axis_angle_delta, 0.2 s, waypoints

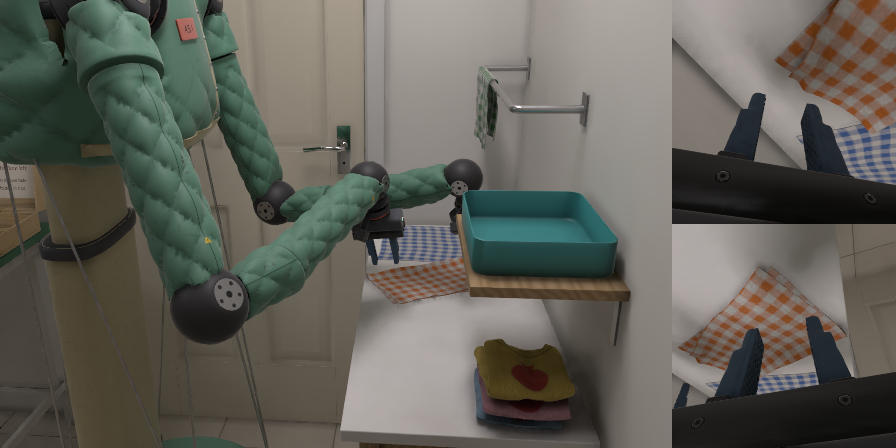R 547 28 892, 17 29 -94, -98 13 -13, 38. L 782 123 871, 31 19 -93, -72 68 -10, 33. Base. Camera 585 -1347 1477, -10 93 -34, 99 10 -2

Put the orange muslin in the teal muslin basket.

right position: 0.1 -1.2 -0.1; rotation: -0.04 0.18 0.98 4.1; gripper: 4.1
left position: -2.4 2.7 0.6; rotation: -0.55 0.22 0.81 9.3; gripper: 3.7
base: 0.0 0.0 0.0
